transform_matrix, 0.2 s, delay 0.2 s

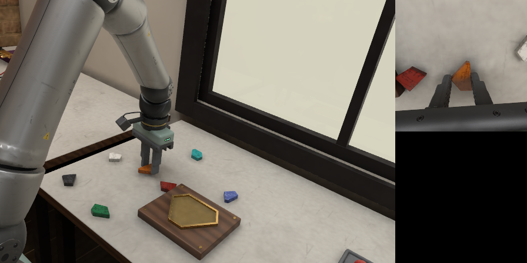R 502 129 23, 0 0 -100, 12 99 0, 31. Camera -86 -412 544, 73 51 -45, 62 -78 13
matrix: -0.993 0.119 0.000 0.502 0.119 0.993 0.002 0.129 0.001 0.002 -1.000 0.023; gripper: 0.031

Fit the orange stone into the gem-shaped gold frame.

matrix: -0.904 -0.428 0.000 0.487 -0.428 0.904 0.002 0.081 -0.001 0.002 -1.000 0.064; gripper: 0.025
